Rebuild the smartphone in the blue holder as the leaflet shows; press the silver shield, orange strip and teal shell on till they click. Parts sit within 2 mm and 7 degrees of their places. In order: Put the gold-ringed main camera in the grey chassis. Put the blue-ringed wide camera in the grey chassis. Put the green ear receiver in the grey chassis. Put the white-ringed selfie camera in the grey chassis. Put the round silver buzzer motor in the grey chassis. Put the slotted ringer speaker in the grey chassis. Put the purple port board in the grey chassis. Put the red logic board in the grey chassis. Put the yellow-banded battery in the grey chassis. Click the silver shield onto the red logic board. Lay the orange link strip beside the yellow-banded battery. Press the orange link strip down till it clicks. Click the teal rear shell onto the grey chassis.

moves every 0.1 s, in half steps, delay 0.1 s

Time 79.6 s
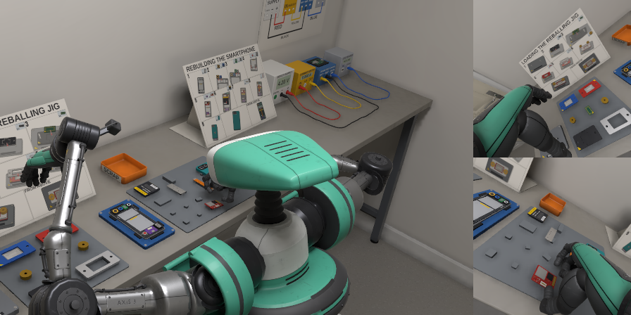C530 R518753627488598484425501566025t516519607i516575608m506543574r490540566l478539559e629711620 L425689526500600499576499435096t515512623i521394624m504394625r487393622l472396602e449690442

R500502498
hold
hold
R500502500
R500504500
R500510498
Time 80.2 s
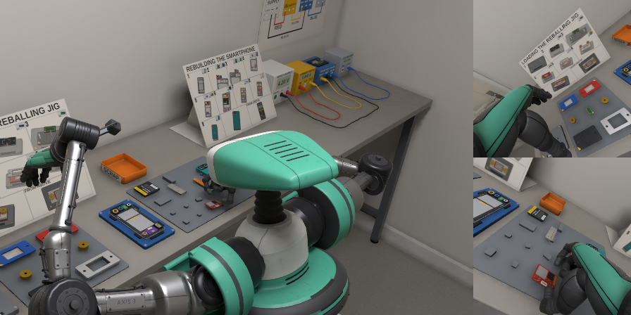C530 R518754627488598485425501566025t516519607i516575608m506543574r490540566l478539559e628711620 L425689526500600499576499435096t515512623i521394624m504394625r487393622l472396602e449690442

R498516496
R498520496
R498520498t500502500i500497500
R498514498t501505500i501495500
R498506500
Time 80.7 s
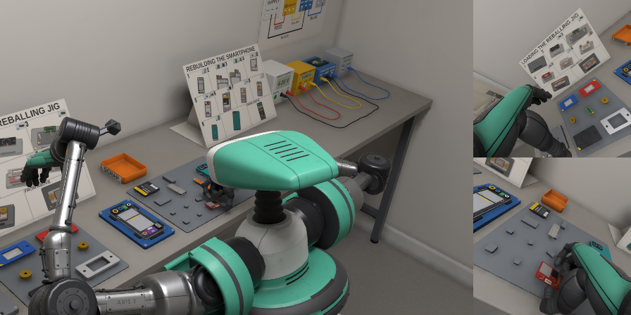C530 R518758626488598485425501566024t516520607i516573608m506543574r490540566l478539559e628711620 L425689526500600499576499435096t515512623i521394624m504394625r487393622l472396602e449690442

R500502500i501495500
Ri500495500
Rt500502500i500495500
Rt500499499i500499499
Rt500502499i501497499m500500498r500500498l501500499
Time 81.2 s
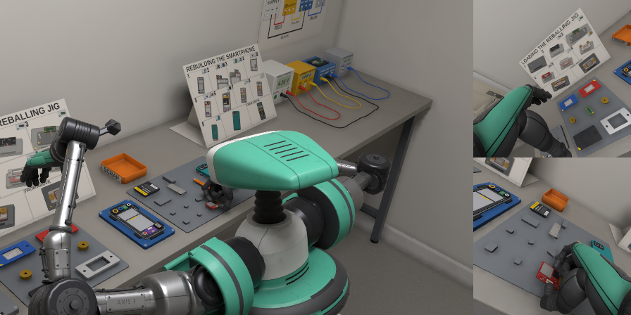C530 R518759626488598485425501566017t517523607i517568608m506543574r490540566l478539559e628711620 L425689526500600499576499435096t515512623i521394624m504394625r487393622l472396602e449690442

Ri501497498m500500497r500500497l501500497
Rt500504499i501496499m500500497
R500492500m500500497r500500497
R500482498m500500497r500500497l500500498
R494462497m500500497l500500498
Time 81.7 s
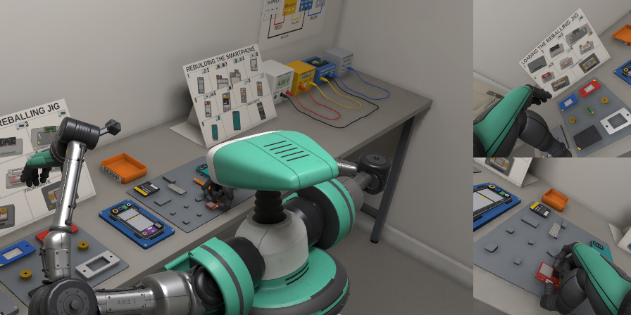C530 R518756626488598484425501566017t517524607i518568608m507543569r491540561l479539556e628711620 L425689526500600499576499435096t515512623i521394624m504394625r487393622l472396602e449690442

R486446495i500495498m500500497r500500497l500501498
R463450485502500500500
R436466474504500500500m500500497r499501498l500501498e434446546
R414482468506500503500e407428548 Le502498498
R403494465506500503500
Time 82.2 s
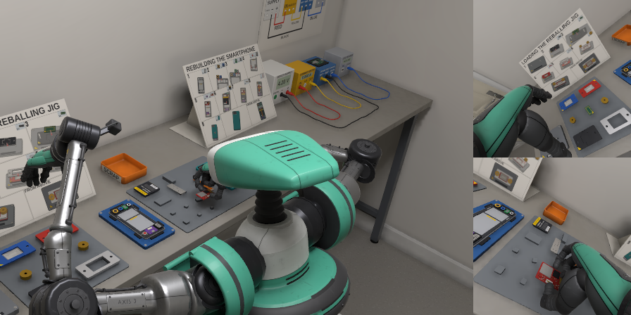C530 R505747621487598487425499566017t517524607i517568608m507544565r490541559l478540553e614700629 L425689526500600499576500435096t515512623i521394624m504394625r487393622l472396602e449690442

R399500461506500501500m500501499r500501499l500501499
R397500459506500503500
R399498459506500503500e377452509
R399498461506500503500e378458497
R399498461508500503500e379468487
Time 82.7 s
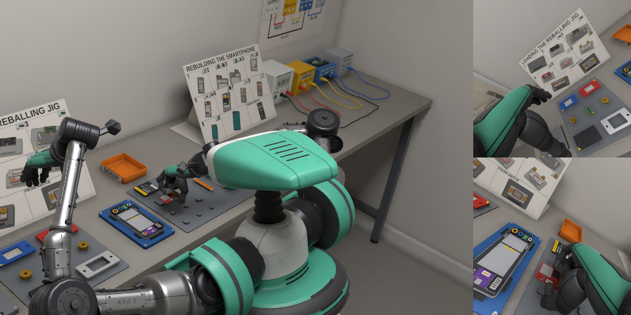C530 R479747612487599493425495566017t517524607i517568608m507544564r490541558l478541552e581685633 L425689526500600499576499435096t515512623i521394624m504394625r487393622l472396602e449690442

R401500461508500503500e385478480
R409506464506500503500e398492477
R422512471504500502500e416500477
R449522482504500502500
R475528492
